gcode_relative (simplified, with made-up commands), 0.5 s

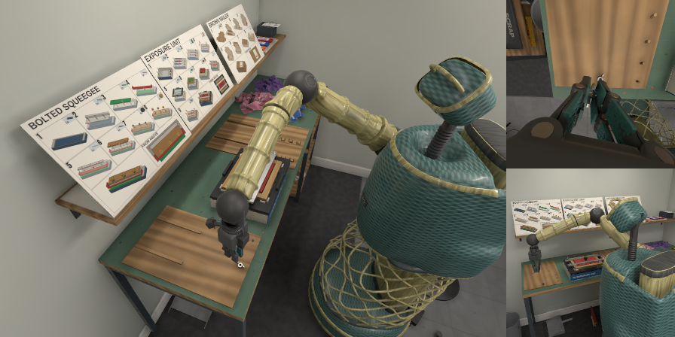R 686 289 145, 1 0 -100, -52 -86 -1, 12. Camera 602 747 937, 4 -74 -68, -100 -8 2

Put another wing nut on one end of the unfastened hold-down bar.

G91 G1 X-24.4 Y-112.9 Z20.4 A0.1 B0.1 C3.3 S0.0
